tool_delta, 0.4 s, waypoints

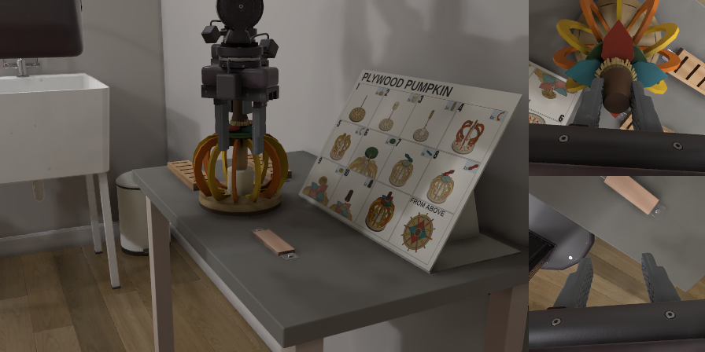R -37 203 888, 0 100 0, 90 0 -43, 50. L -48 185 1145, 0 100 1, -78 0 63, 27. Base. Camera 1146, 0 28 96, 100 0 0

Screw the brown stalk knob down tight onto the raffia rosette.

R500500500 L501499501500500500515 B500500500
